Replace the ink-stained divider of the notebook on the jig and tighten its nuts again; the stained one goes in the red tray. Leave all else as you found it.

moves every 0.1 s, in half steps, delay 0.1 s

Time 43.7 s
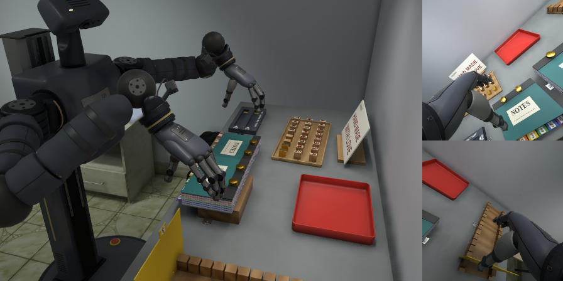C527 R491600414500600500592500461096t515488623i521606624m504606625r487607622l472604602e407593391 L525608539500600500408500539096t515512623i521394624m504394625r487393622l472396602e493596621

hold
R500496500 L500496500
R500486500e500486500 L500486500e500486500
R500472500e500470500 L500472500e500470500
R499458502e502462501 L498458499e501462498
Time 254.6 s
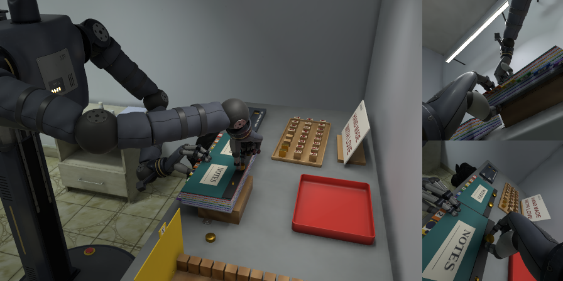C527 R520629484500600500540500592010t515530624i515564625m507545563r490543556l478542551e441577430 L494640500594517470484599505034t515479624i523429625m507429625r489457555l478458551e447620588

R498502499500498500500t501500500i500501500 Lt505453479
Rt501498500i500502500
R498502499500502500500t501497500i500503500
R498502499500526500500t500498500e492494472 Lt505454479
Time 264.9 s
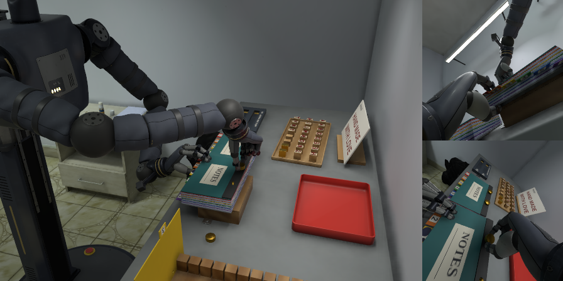C527 R520629484500600500544500590009t515529624i516563626m507544564r490541557l479541552e441577429 L494640500594517470484599505034t515479624i523429625m507429625r489457555l478458551e447620588

Rm500501499r500501499l500501499
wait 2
Rr500502499
hold
R500498500
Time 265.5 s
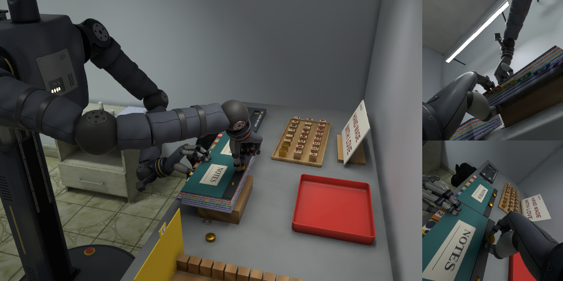C527 R520629484500600500540500592010t515529624i516564626m507545562r490543556l478542551e441577429 L494640500594517470484599505034t515479624i523429625m507429625r489457555l478458551e447620588

R500496500
R498494499
R498492499
R498492499
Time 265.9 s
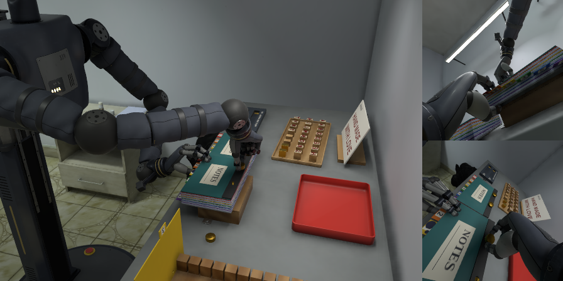C527 R520629484500600500540500592010t515529624i516563626m507545562r490543555l478542551e441577429 L494640500594517470484599505034t515479624i523429625m507429625r489457555l478458551e447620588

hold
R499498502
hold
hold
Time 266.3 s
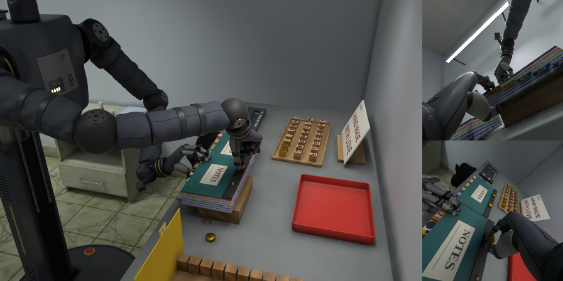C527 R520628484500600500540500592010t515529624i516563626m507545562r490543555l478542551e441577429 L494640500594517470484599505034t515479624i523429625m507429625r489457555l478458551e447620588

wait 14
Rt503516495
hold
hold
hold
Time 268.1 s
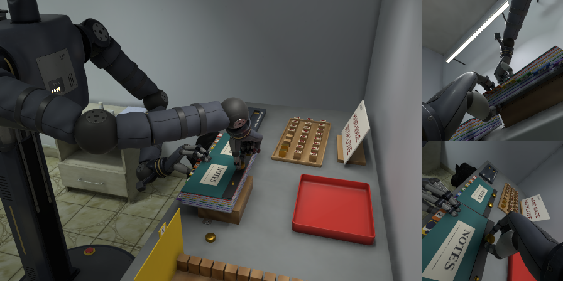C527 R520628484500600500540500592010t516529624i516563626m507545562r490543555l478542551e441577429 L494640500594517470484599505034t515479624i523429625m507429625r489457555l478458551e447620588

hold
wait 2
R498496499e501492496
R499486497
R499476491500506500500 Li498522493
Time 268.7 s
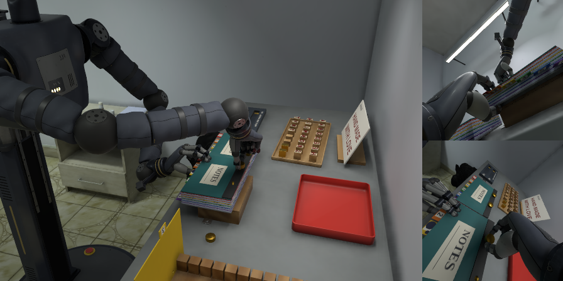C527 R520628483500600500540500592010t516529624i516563626m507545562r490543555l478542551e441575429 L494640500594517470484599505034t515479624i523429625m507429625r489457555l478458551e447620588

R496474472500518500500
R494478446500530500500
R491486420500544500500
R491494403500554500500e454484412
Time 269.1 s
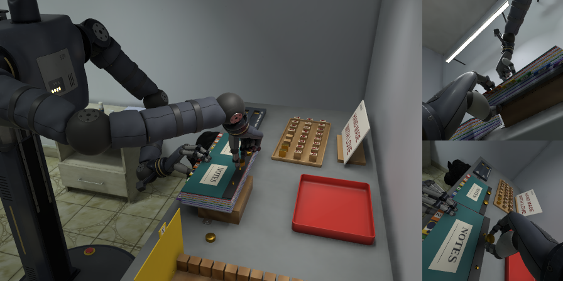C527 R519623475500600500555500584010t516529624i516563626m507545562r490543555l478542551e436574417 L494640500594517470484599504034t515479624i524429625m507429625r489457555l478458551e447620588

R489498394500558500500 Lt505454480
R489498394500560500500
R488500396500560500500 Lt505455480m499519493
R489504400500560500500
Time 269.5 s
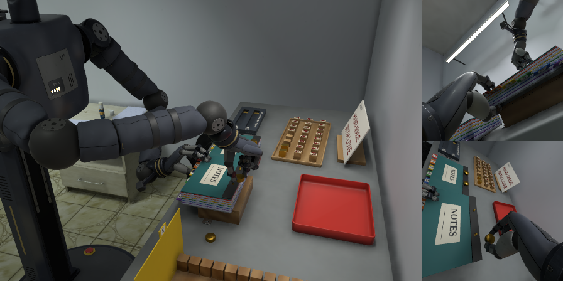C527 R517623455500600500582500557010t516529624i516563626m507545562r490543555l478542551e428571404 L494640500594517470484599504034t515479624i524429625m507429625r489457555l478458551e447620588

R491522414500554500500 Li497521493
R492544432500548500500
R493572456499542502500e485524493
R493590475500536500500e494534505 Lt505454479i498522493
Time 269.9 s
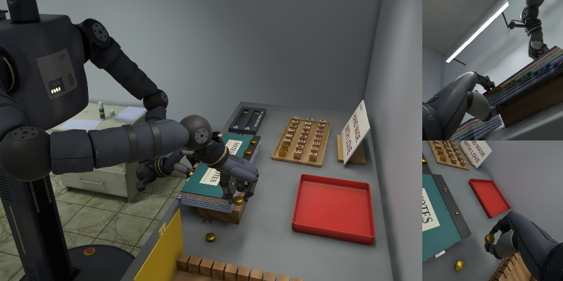C527 R515630435500600500599500517010t516529624i516563626m507545562r490543555l478542551e420573395 L494640500594517470484599505034t515479624i524429625m507429625r489457555l478458551e447620588

R496590486500528500500 Lt505453478m498520492
R497578491500522500500
R497558495500514500500 Lt505454479
R498540499
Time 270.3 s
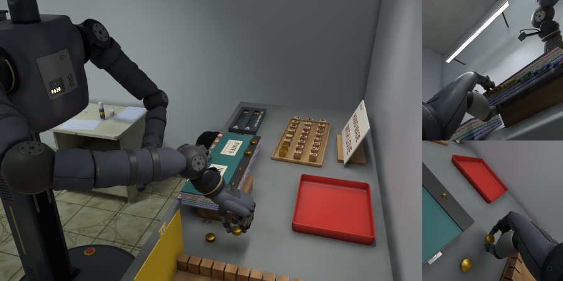C527 R514648432499600500600501497010t516529624i516563626m507545562r490543555l478542551e420581398 L494640500594517470484599505034t515479624i524429625m506429625r489457555l478458551e447620588

R498524499
R499514502t500512497i502486496 Li497522493
Rt500504499i500495499
Rt500499500i500501500
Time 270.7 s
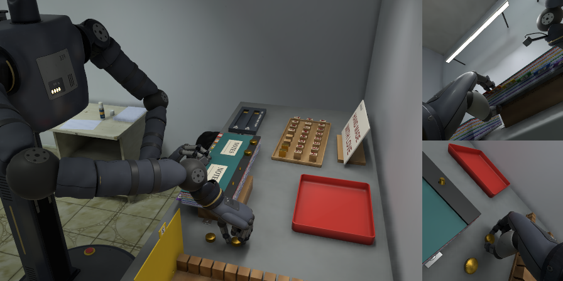C527 R514653432500600500600500496010t516529624i515564626m507545562r490543555l478542551e420583399 L494640500594517470484599505034t515479624i524429625m506429625r489457555l478458551e447620588

R498498499t501498500i500502500 Lt505453479
Rt500498500i500502500 Lt505453478m500520492
Rt500499500
Rt500497500i500503500 Lt505453479
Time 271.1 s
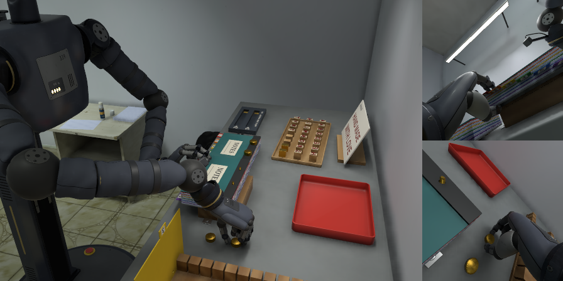C527 R514653432500600500600500496014t516527624i515566626m507545562r490543555l478542551e419583399 L494640500594517470484599505034t515479624i524429625m506429625r489457555l478458551e447620588

Rt500496500i500505500m500499505r500498504l500498504
Rm500498507l500499503 Lt505454479
Rm500499508r500498507l501498506
Rm500499507
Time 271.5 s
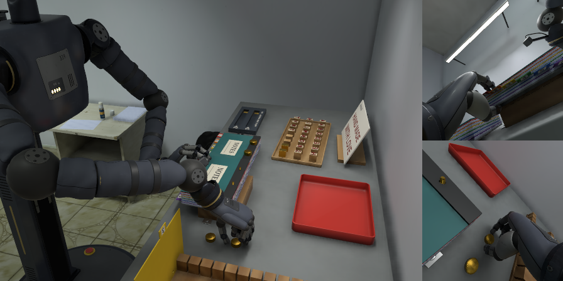C527 R514653432500600500600500496019t516523624i515571626m507544568r490541559l478540554e419583399 L494640500594517470484599504034t515479624i524429625m507429625r489457555l478458551e447620588

Rm500500502r500500502l500500503
Rm500500502r500500502l500500502
Rt499500500m500500502r500500502l500500502
hold
Rr500500502
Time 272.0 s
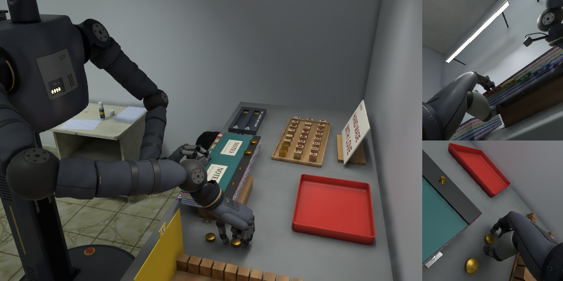C527 R514653432500600500600500496020t515523624i515571626m507543573r490541564l478539559e419583399 L494640500594517470484599504034t515479624i524429625m507429625r489457555l478458551e447620588

hold
Rr500499501
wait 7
R497464501
R493428502e496464480 Lt503466489i498515496m499514496l500500499
R491404503e495450475 Lt501488498i499505499m500505499l500500499
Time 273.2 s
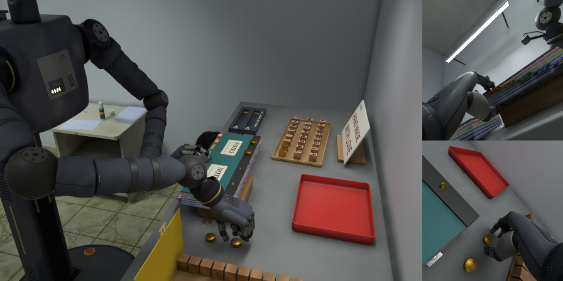C527 R514645432500600500600500496019t515523624i515571626m507543574r490540566l478539559e419580397 L494640500594517470484599504035t515479624i524429625m507429625r489457555l478458551e447620588

R489400503 Lt500501500i500499500m500499500l500500501
R491414503 Lt500501500i500498500m500498500l500500501
R495438503
R497468501 Lt500500499i500498500m500498500
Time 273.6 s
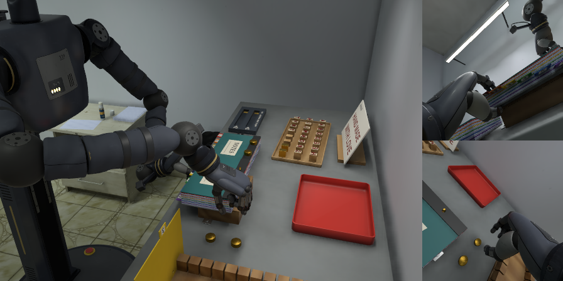C527 R512628433500600500600500496019t515523624i515571626m507543574r490540566l478539559e418572393 L494640501594517470483599505041t515483625i524427625m507427625r489457556l477458551e447620588

Lt500505499i500495500m500495500r500501502l501500501
Lt500503499m500494500r501502503l501502505
R500500500 Lt500504500i500494500m500493500r501502507l501502503
Lt500500501i500499500m500498500r500501504l501502505
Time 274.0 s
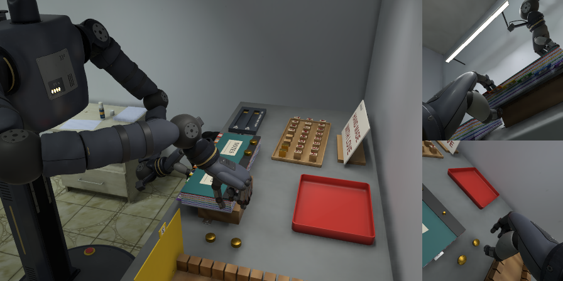C527 R512626432500600500600500496019t515523624i515571626m507543574r490540566l478539559e418571393 L494640501594517470483598505050t515486624i524422625m507421625r490459559l478460554e447620588

L498500499t500502500i500497500m500498500l501501504
L491500503t500501500r500500502l501501504
L481498507t500504500i500496500m499497500
L463496511i500496500m499497500r500500502
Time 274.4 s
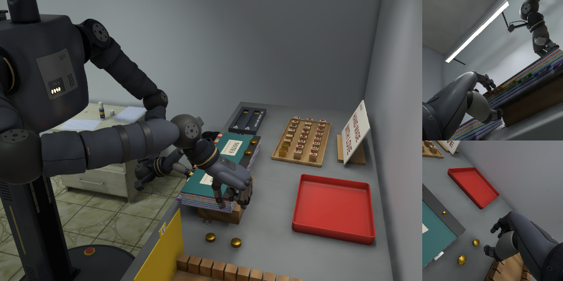C527 R512626432500600500600500496019t515523624i515571626m507543574r490540566l478539559e418571393 L493640501594518470483598505053t515488624i524419625m507419625r490459562l479461558e447620588

L449496516t500503500m500496500r500500502l500500501
L453496515t500502500i500497500m500497500r500500502
L467496511t500502500
L482498505r500501501
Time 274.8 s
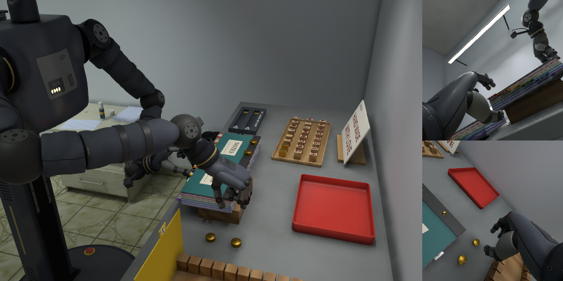C527 R512626433500600500600500496019t515523624i515571626m507543574r490540566l478539559e418571393 L483639504594518470483598505061t515491624i524415625m506415625r490459565l479461560e443621592

Lr500501501
L500500500
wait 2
Rt500496501i500505501m499500505
Rt500486502i502516502m499503521
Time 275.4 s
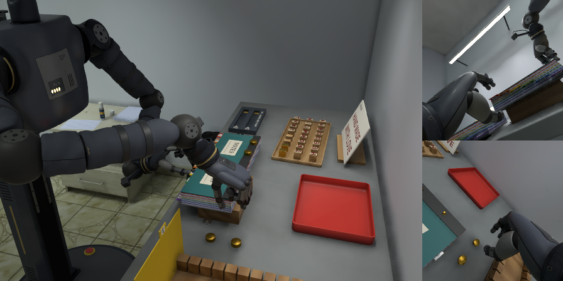C527 R512626432500600500600500496020t515522624i515571626m507543574r490540566l478539559e418571393 L482639504594518470483598505062t515492624i524415625m506415625r490460566l479461560e442621592

Rt500474501i505527500m498524542
Rt500471498i505526498m499555545
Rt500478496i507519496m500554529
Rm502542509
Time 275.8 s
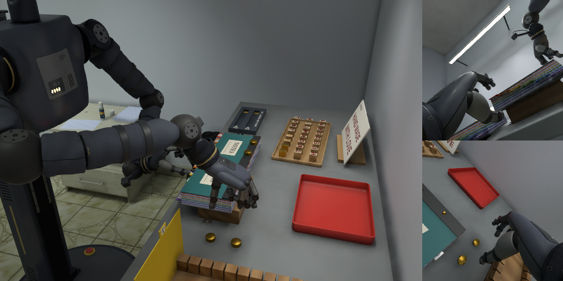C527 R512626432500600500600500496078t515495625i520600626m504577623r490540566l478539559e418571393 L482639504594518470483598505062t515492624i524415625m506415625r490460566l479461560e442621592

Rm502519500
Rm501508500
hold
hold
R488498513502488494500 L499496504511506491500t500501500i500499500m500499500
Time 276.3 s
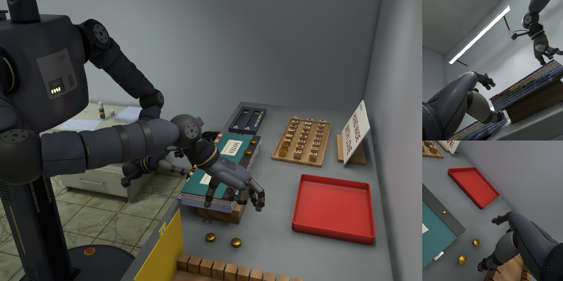C527 R512626432500600500600500496096t515488622i524602626m506606625r490540566l478539559e418571393 L482639504594518470483598505062t515492624i524415625m506415625r490460566l479461560e442621592

R477494528504474487500 L498492508522512482500t500502500i500498500m500498500
R465492537508464482500 L498486512532516477500e527462536
R461492544509458478500 L498482514538518472500t500503500i500497500m500497500e531452541
R459494546509454478500 L500482515541520469500t500502500i500498500
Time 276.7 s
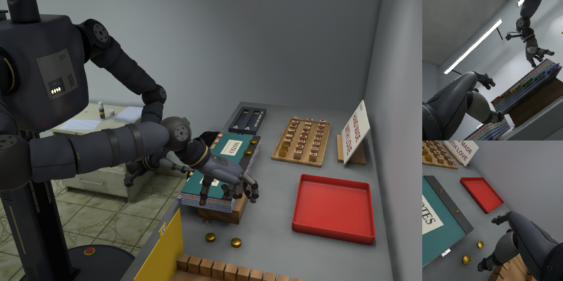C527 R507625439510599505598490516096t515488622i524602626m506606625r490540566l478539559e410573388 L482636506593511464498597524066t515494624i524413626m506413625r490460566l479461560e447614599

R458494548509452478500e463502478 L500484515541520469500t500503500i500498500m500497500
R458494548512450476500e465494479 L502484515539520470500
R458494548512452476500e473498485 L502482513538520472500i500498500
R461496544511456478500 L510484509533518475500
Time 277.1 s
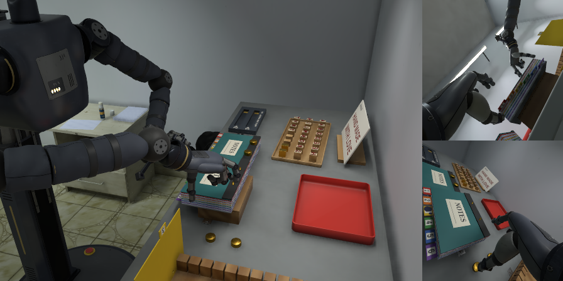C527 R498624450523596518583471548096t515488622i524602626m506606625r490540566l478539559e402573383 L482633509588502453524583550071t515496624i524411626m506410625r490460566l479461560e451601609

R466500542508460482500 L518490503525512481500
R474510536507470485500 L529494494514508490500
R482520532505480491500 L537496490
R486530525 L542498488
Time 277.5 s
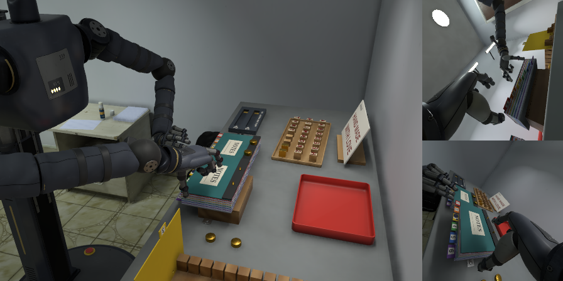C527 R492624458529591529565459564096t515488622i524602626m506606625r490540566l478539559e400576383 L485630509584500446538571559072t515497624i524409626m506410625r490460566l479461560e453596612

R492532520501496498500 L540500487500500500500
R495526515 L528500490
R497516510 L518500495
R497508503
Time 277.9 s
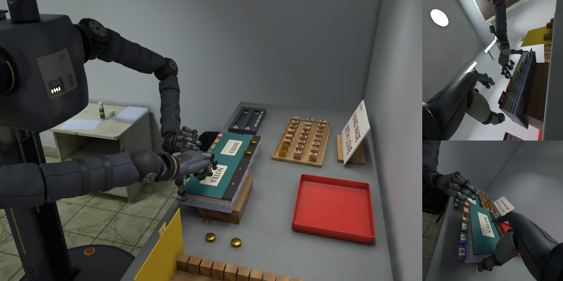C527 R490630463529590531561457567096t515488622i524602626m506606625r490540566l478539559e400581385 L493630506584500446538571559072t515497624i524409626m506410625r490460566l479461560e456596609

hold
hold
L500500500
hold
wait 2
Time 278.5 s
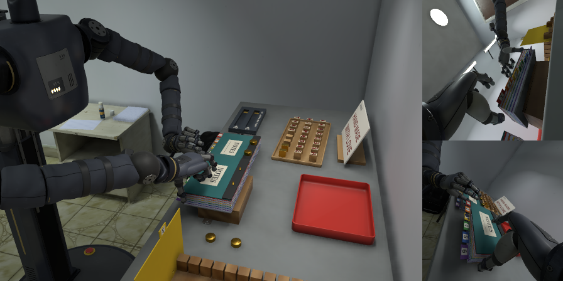C527 R490631463529590531561457567096t515488622i524602625m506606625r490540566l478539559e400581385 L494630506584500446538571559072t515497624i524409626m506410625r490460566l479461560e456596609

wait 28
R501500509 L499500496
R503500516 L499500491
R505500516 L499502491
R505500512499500502500 L498502493
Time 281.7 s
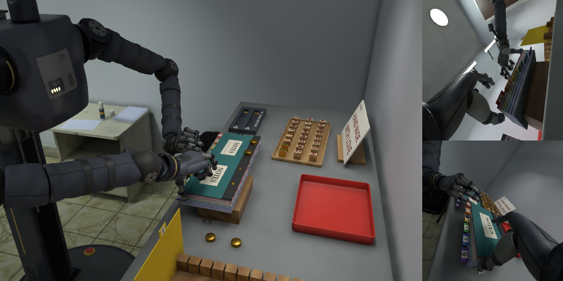C527 R491631465529590531561457567096t515488622i524602625m506606625r490540566l478539559e402581386 L494631505584500446538571559072t515497624i524409626m506410625r490460566l479461560e456597608

R501500509 L498500493
R501500509t501501501 L498498493
L497498495
L499498497497500501500
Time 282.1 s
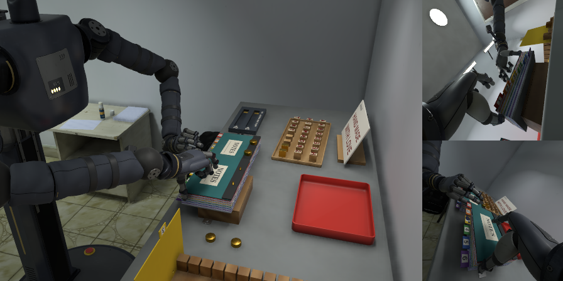C527 R491631467528591531562458567096t513485622i524602625m506606625r490540566l478539559e403581386 L494631503584500446538571559074t514499624i524409626m506410625r490460566l479461560e457597607

R499498502t503505502 L501496503487500508500t502498500
L504492508474500517500
R500496500t503506502e503492499 L507488511466500521500t502497500
Rt503506502 L507488511466500523500t503496501
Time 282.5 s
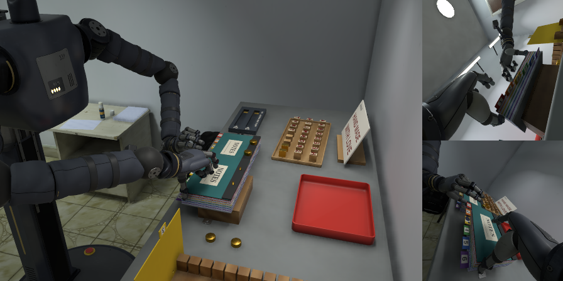C527 R491631467528591531562458567096t514485622i524602625m506606625r490540566l478539559e404580386 L494629505584500446530583547075t514500624i524409626m506410625r490460566l479461560e456600606

R499494502t503506502 L507490511466500523500
Rt503506502 L505492510466500521500t503495501
R499494502t503507502 L505492510466500521500
R501494503 L507492511464500522500t504495500e498516487
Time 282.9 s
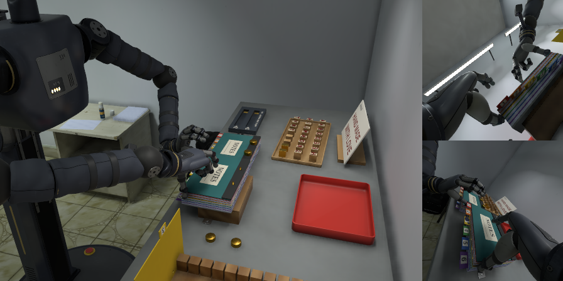C527 R491630467528591531562458567096t515486622i524602625m506606625r490540566l478539559e404579386 L496628507584500446518594529074t513499624i524409626m506410625r490460566l479461560e455602604

R501494503t503507502 L507494513464500522500t505494500e498516485
R499494502t503507502 L507496511466500521500
R499494502t503508502 L507496511466498521500
R499494504 L507496511464498522500t506496501
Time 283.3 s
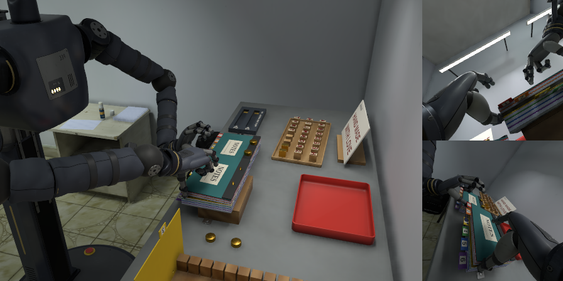C527 R491629466528591531562459567096t515487622i524602625m506606625r490540566l478539559e404579386 L498627510584500446500600501071t513496624i524409626m506410625r490460566l479461560e453606602

Rt503508502 L505498510464500522500t506497501
R501496503t503507502 L505498510464500522500
R501494503t503505501 L505500510464500522500t507498501
L506500508464500522500
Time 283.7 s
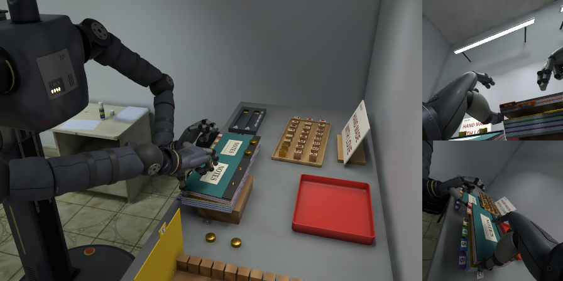C527 R491628466528591531562459567096t515487622i524603625m506606625r490540566l478539559e404578385 L500627513584500446484596476070t514495625i524409626m506410625r490460566l479461560e451610600

R499494502 L506502508464500522500t507499500
R498494499 L506502508466500521500t507500500e497510491
R499494496 L506504508466500521500t506500500e497508491
R500496494t502502500 L506504508466500521500
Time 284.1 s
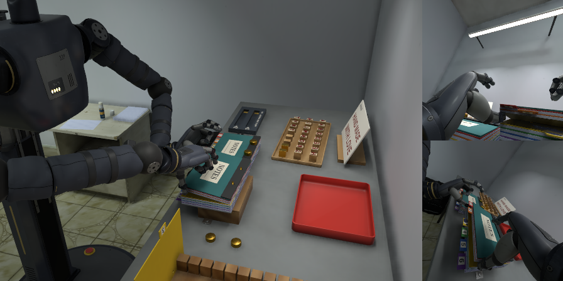C527 R491627466528591531562458567096t516490623i524603625m506606625r490540566l478539559e404578385 L501627514584500446472585456072t518496625i524409626m506410625r490460566l479461560e450612599

R499498496 L503502505479500512500t502499500
Rt500501500 L499500502492500504500t501499500
Lt500499500
hold
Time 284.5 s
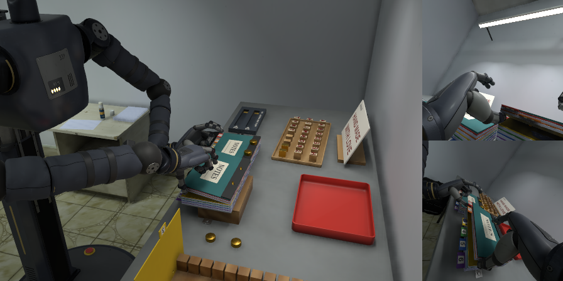C527 R491627466528591531562458567096t517491623i524603625m506606625r490540566l478539559e403578385 L501628515584500446465577446073t518497625i524409626m506410625r490460566l479461560e449613598

Rt500501500 Lt499499500
Lt499499500
Rt499501500 Lt499499500
Lt499498500
hold
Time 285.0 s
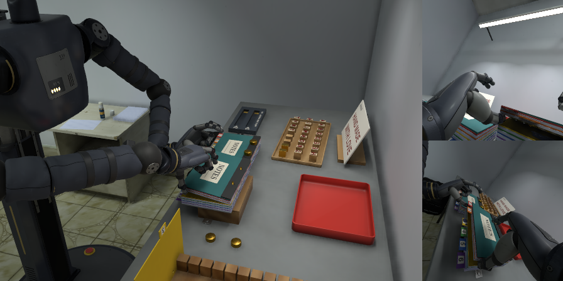C527 R491627465528591531562458567096t517491623i524603625m506606625r490540566l478539559e403578385 L501628515584500446465577446073t516498624i524409626m506410625r490460566l479461560e449613598

Rt499498501
Rt499497500 Lt500497500
hold
hold
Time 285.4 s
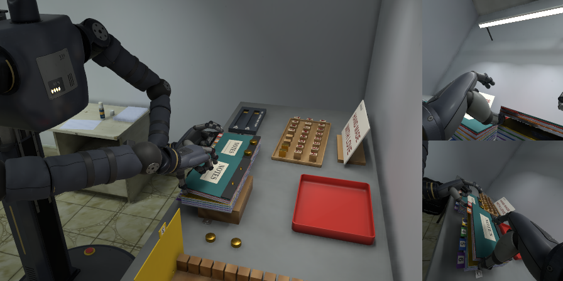C527 R491627465528591531562458567096t515489623i524603625m506606625r490540566l478539559e403578385 L501628515584500446465577446074t515498624i524409626m506410625r490460566l479461560e449613598

Rt500499500 Lt500496500
hold
hold
hold
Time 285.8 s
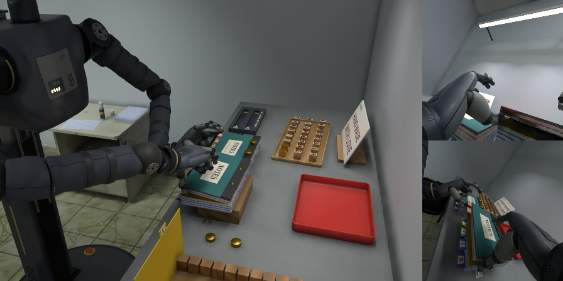C527 R491627465528591531562458567096t515488623i524603625m506606625r490540566l478539559e403578385 L501628515584500446465577446073t515497624i524409626m506410625r490460566l479461560e449613598

L490492486513492492500t501497501
L481486473528484486500
L480486469533482483500
L485488474533484483500
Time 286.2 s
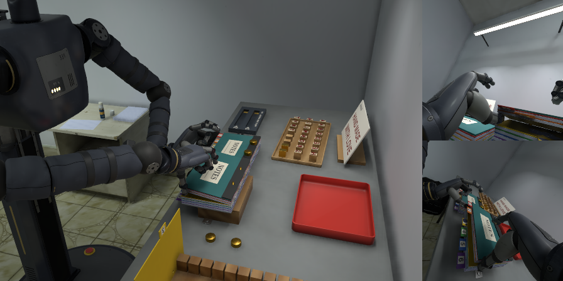C527 R491627466528591531562458567096t515488623i524603625m506606625r490540566l478539559e403578385 L499626512588501453475585454072t514496625i524409626m506410625r490460566l479461560e449614595

L487490475533484483500
L488492477534482485500t502498500e510502480
L489492476534482485500t503498500
L489492474533484487500
